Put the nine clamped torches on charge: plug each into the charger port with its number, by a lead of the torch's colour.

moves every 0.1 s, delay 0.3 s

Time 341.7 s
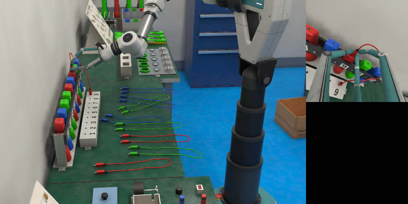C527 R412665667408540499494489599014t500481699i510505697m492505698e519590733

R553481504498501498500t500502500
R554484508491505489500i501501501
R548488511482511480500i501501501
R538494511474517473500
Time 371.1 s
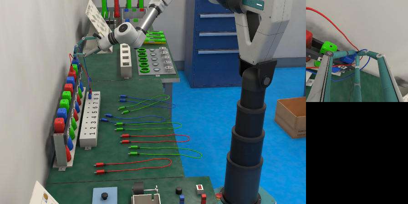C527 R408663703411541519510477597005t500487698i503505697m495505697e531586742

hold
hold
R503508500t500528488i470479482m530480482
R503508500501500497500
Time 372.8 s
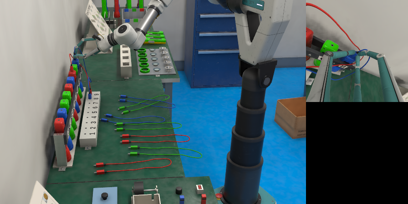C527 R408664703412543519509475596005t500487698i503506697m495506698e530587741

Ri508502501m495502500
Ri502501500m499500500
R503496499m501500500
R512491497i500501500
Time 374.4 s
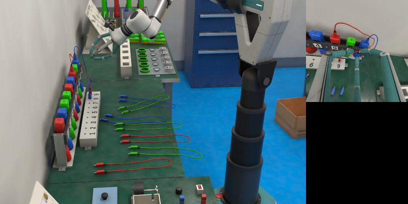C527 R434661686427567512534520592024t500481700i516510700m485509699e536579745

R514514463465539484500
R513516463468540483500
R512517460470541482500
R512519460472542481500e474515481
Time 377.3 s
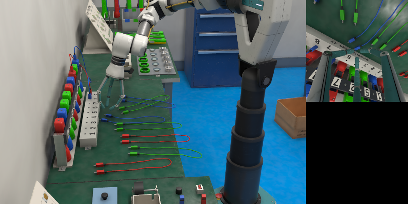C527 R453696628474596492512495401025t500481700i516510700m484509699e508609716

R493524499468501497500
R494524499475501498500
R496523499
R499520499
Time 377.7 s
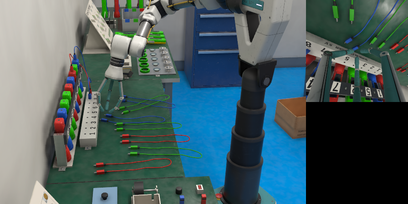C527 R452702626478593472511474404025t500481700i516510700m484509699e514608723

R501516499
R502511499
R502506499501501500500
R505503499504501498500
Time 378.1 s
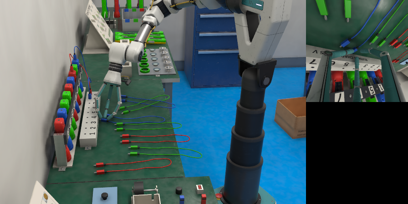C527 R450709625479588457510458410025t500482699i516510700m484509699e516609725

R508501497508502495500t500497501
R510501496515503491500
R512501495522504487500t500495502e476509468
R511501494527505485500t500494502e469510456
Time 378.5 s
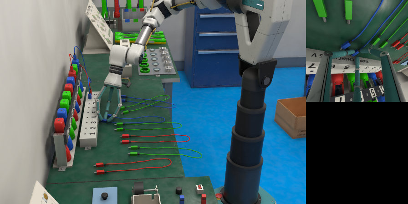C527 R450710625478588458509459409022t500485698i516510700m485509699e515610724

R511502493528505484500
R510501494525504486500t500493502
R509500496519503489500t500490502i503501500m498502500
R507495498513502493500t500489502m497502500
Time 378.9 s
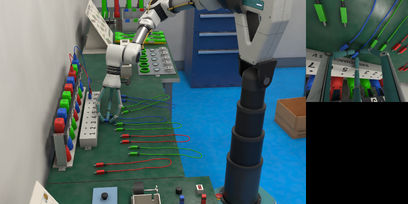C527 R453711625489597479501479402022t500485699i516510700m484509699e507613712

R504488501507502497500t500491502i503501500m498501500
R499475503503504499500
R494463504501507500500t500504499
R491458505500510500500t500506498
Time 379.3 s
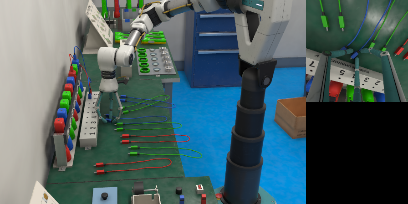C527 R456711625500600499496499400033t500474701i518511700m482511699e501615702

R490461504500511500500
R493473504i499500500
R496484502
hold
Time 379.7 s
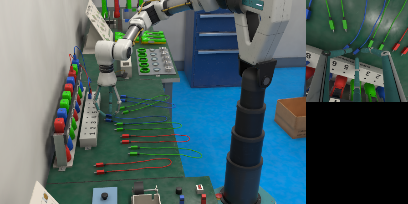C527 R454700626500600500489500401031t500477700i519511700m481511699e501611704

hold
hold
hold
R505508496502494504500
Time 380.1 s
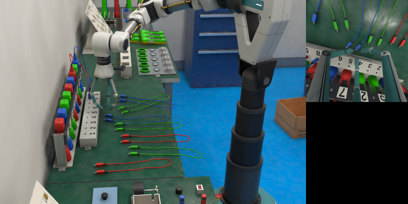C527 R452695627500600500483500401030t500478699i518511700m481511699e500609704

R509517492504487508500
R513525489506482511500
R513526488506480511500
R510527491504485509500
R507527494
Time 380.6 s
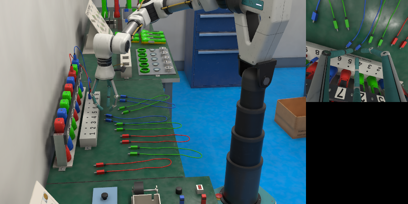C527 R453699626495600502491502400030t500478699i518511700m481510699e501612703

R503522498
R502517500
R502511500
R502506499500500500500t500502500i498498500m502499500
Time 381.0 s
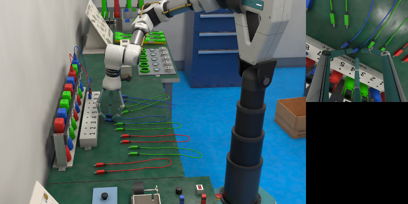C527 R455707623486599505506506400030t500478699i518511700m481510699e502616701

Rt500504500i496498500m504498500
Rt500504500m504498500
Rt500504500i497499501m504498500
Rt500504500i497499501m504498500
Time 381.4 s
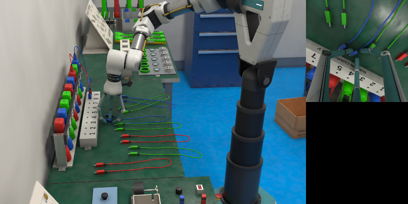C527 R455711623486599505506506400027t500479699i517509699m483510699e502617701

Rt500504500m504498500
Rt500505500i498499501m504498500
Rt500499500i502501501m504498500
Rt500502499i500500501m502499499
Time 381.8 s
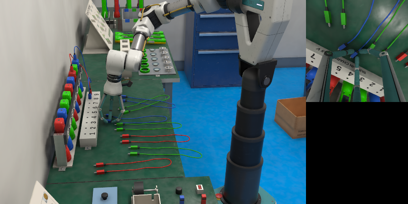C527 R455711623486599505506506400016t500485699i512507698m488507699e502617701

Rt500511496i489493496m512492494
Rt500521493i477487491m523486489
Rt500525490i472484486m529482485
Ri477485488
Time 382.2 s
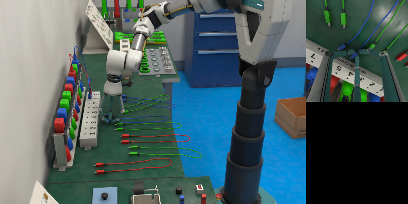C527 R455711623486599505506506400014t500485699i512507698m491506699e502617701

Rm524482486
Rt500517494i486489493m516486492
Rt500519493i484488492m518485490
Rt500521492i481486490m521483488
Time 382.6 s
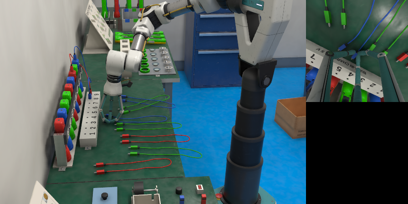C527 R455712624486599505506506400006t500488698i505505697m496507698e502617701

Rt500519493i483488491m519484490
Rt500516494i486490493m515486492
R501497500t500519493i483488492m518485490
R501487500t500517494i486489493m516486492e497492502
R501475499500499500500t500516494
R501462498501492500500
R501457498503483499500i486490493
R500460499505471498500
R500468498506462498500
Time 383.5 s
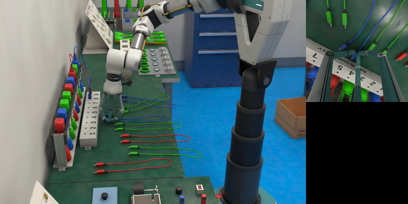C527 R455707624486599505507506400006t500488698i505505697m496507698e501614702

R500476498507456497500
R499481498507453498500
R499485498508453499500
R499487498508453501500
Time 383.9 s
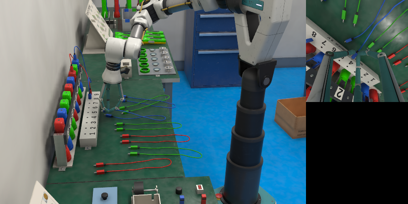C527 R455696623485599506537511408006t500488698i505505697m496507698e499609703

R500489498509453504500e499488505
R500490498509453506500
R500491498510453508500
R500492497512454510500
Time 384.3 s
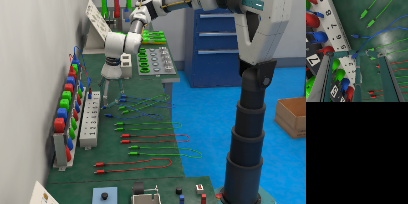C527 R454691623483598506578517439006t500488698i505506697m496507698e498606703

R499494497514455511500
R499495498515456512500
R498495498516456513500
R498496498518457513500
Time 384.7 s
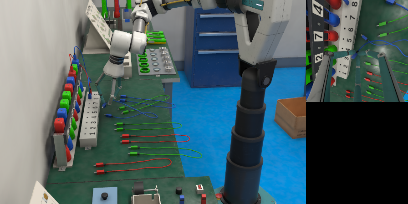C527 R453689622472596506595529488006t500488698i505506697m496507698e498603704

R498497497520458513500
R497498497522459513500
R496498497524460513500e498497498
R496499497525461513500e498497498
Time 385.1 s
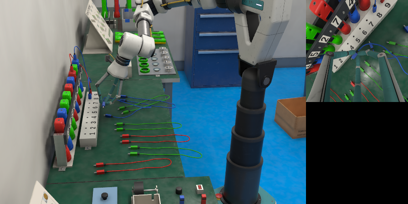C527 R451687622456590505584539538006t500488698i505506697m496507698e499603705

R495499497527462513500e497497497
R495500497528463513500e497498495
R494501497530465513500
R493501497531466514500
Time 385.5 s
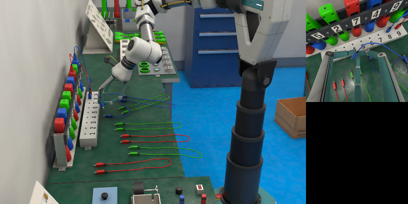C527 R448687621442581505552533579006t500488698i505506697m496507698e498603704

R491503497532469517500
R488505497530473521500
R482508496523481525500
R477511496515488525500
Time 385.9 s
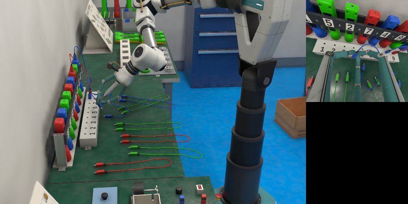C527 R445687620429570504514508599006t500488698i505506697m496507698e496603700

R476513496507494519500
R478512497503497511500
R485508498
hold
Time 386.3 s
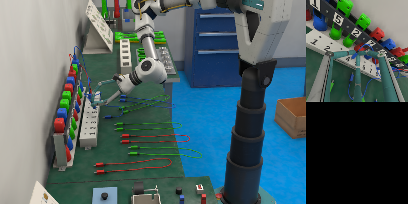C527 R437688619413549503494483598006t500488698i505506697m496507698e495608694

hold
hold
hold
R500506498494502501500
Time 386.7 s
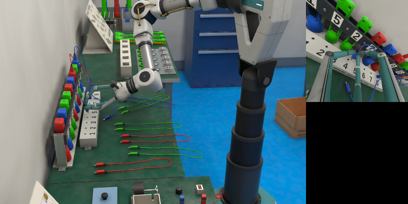C527 R432691619410543503494481598006t500488698i505506697m496507698e495610692

R499512497490504501500
R498515498490504501500
R497513499
R498510501
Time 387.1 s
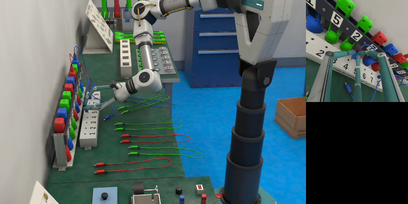C527 R432692618409542502496486599006t500488698i505506697m496507698e495611691

R500508501
R503507500
R505505499500500499500m516487491
R506504499500500497500t500519493i482488491m518485490
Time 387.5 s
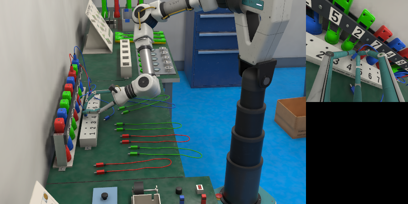C527 R430696618409542502498491600006t500488698i505506697m496507698e496614690

R507502500500500494500t500521492i478486489m520483488
R507501501500500493500t500523491i475485487m522482487
R508501502501500492500i474485487
R507501502501500492500m521482487
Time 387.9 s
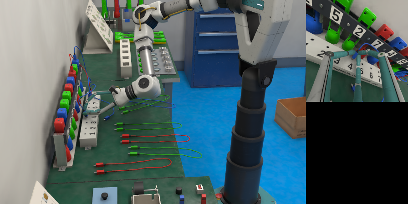C527 R431697618410543502498492600006t500488698i507505697m498507697e496614690

R507501502501500492500i475486487
hold
hold
hold
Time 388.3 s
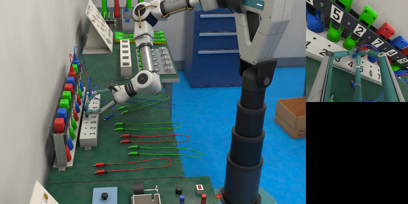C527 R433697618413550502498492600005t500488698i506505697m498507697e495611692

R504502501
hold
hold
R504503502498500501500t500528488i472482485m526478483
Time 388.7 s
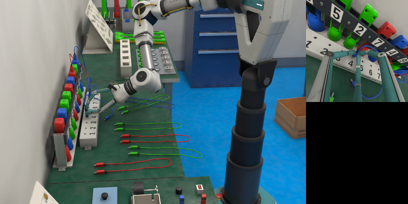C527 R433697618415552502497492600005t500488698i506505696m498507697e495611693

R505504503495500502500i471481484m527477483
R505506504494500503500t500529488
R505508503495500502500
R504509502
R504510501e500502499
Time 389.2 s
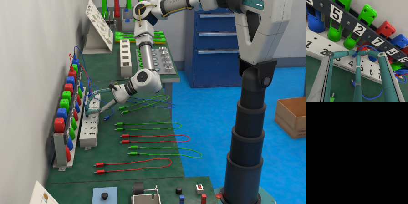C527 R433697618413550500498496600005t500488698i506505697m499507697e496612694

Rm525477483
hold
hold
hold
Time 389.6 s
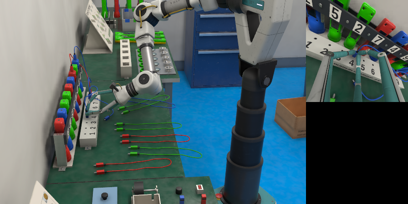C527 R433698618412548498498499600005t500488698i507505697m499507697e496613694

R504503501
R504501501t500522491i477486488m519483488
Rt500508498i492495497m506494497
R503501501t500499500i501500500m499500500
Rt500499500i501501500m499500500
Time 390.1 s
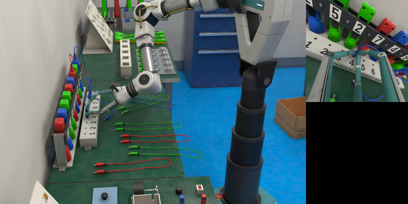C527 R434698618412548498498499600005t500488698i507505697m499507697e496612694

Rt500499499i501501500m499501499
Rt500499500i501501500m498501500
Rt500499500
Ri501500500
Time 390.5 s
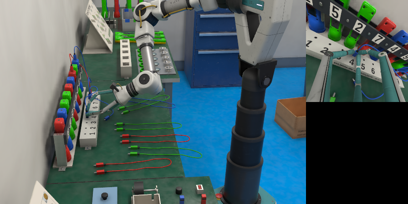C527 R434699619413549499498499600010t500485699i509506697m497508697e496612694

R503497500t500498499i502501500m498501500
R512491500t500495500i506503501m489503501
R524484500i506503502m488502502
R538476501t500498501i505502502m491501502
R547472502497502500500i503501501m495500501
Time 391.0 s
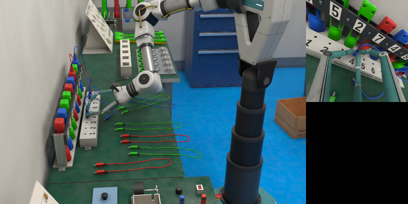C527 R435699619413549499498498600018t500481698i512508697m492510698e497612694

R546473504485508500500
R540477505472516499500
R528483506462523496500i501501500
R519488507458527493500e513504521
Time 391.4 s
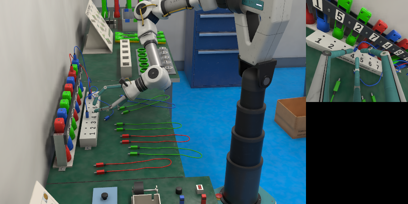C527 R447691619413550498500503600029t500479699i518510699m482511700e498612698

R511491507458530487500e511497521
R506492508460531482500
R502494507463533478500
R500495508465535476500
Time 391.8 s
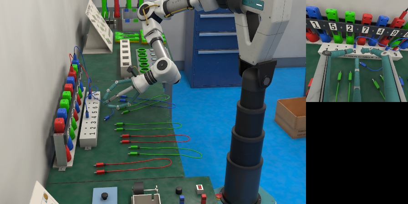C527 R455687622416555499527543586030t500479699i518511699m482511700e502614704

R498498508468537476500
R496499508470539476500
R494501508473541476500
R493502508476542476500
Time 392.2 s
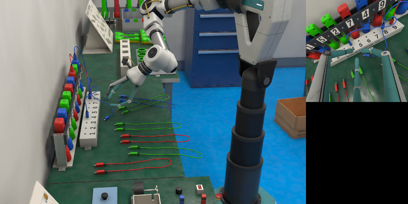C527 R456687625433574502566559547030t500479699i518511699m482511700e504610710

R492505508482541475500
R491507508487537474500
R492511506493527474500
R493514505497517476500e489494486
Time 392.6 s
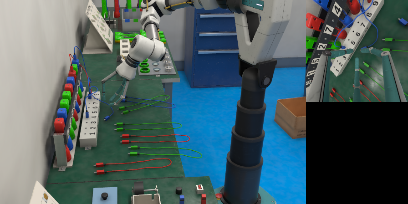C527 R455690628456590504590544496030t500479699i518511699m482511700e504607712

R496511503499508483500
R498506501
hold
hold
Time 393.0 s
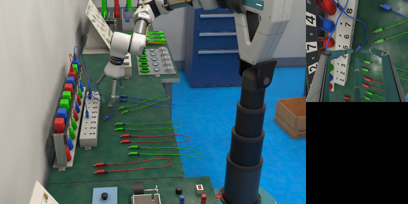C527 R454695630482598506594519471030t500479699i518511699m482511700e501605708

hold
hold
R502516504501500500500
R502532508
R503540508
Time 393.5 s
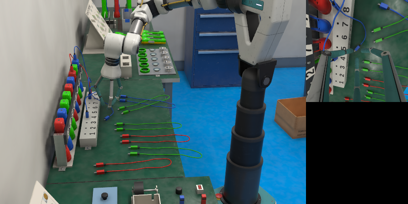C527 R453695630486599506594516470030t500479699i518511699m482511700e501605707

R502536505
R501526501
R502519500
R501511500
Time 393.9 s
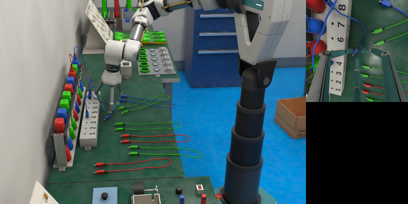C527 R454706632486599507594515470030t500479699i518511699m482511700e502609707

R502506501t500503500i498499500m503498500
R501502500t500505500i496498500m505497500
Rt500505500i496498500
Rt500505500i496498500m504498500
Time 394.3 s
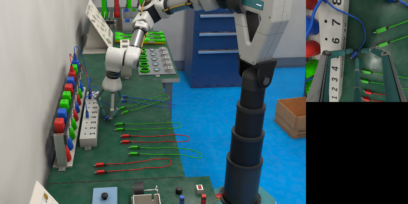C527 R454711632486599507594516471028t500480699i518511699m482510699e502611706

Rt500505500i496497500m504498500
R502501501t500505500
Rt500499500i496497500m499501500
Ri496497500
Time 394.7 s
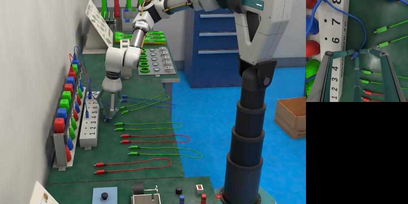C527 R454711632486599507594516471017t500486700i513508699m487507699e502611706

Ri496497500
Ri496497500
Rt500502499i499499499m501501500
Rt500512496i489494495m512494496
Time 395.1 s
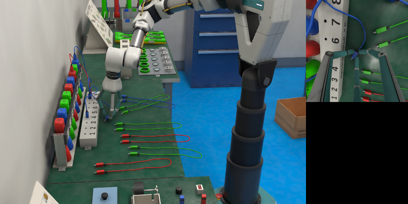C527 R454711632486599507594516470016t500484700i510506699m486507699e502611706

Rt500520492i478487489m523488490
Rt500525490i473483486m527483487
Ri476483487m519483490
Rt500517494i486487493m508487496
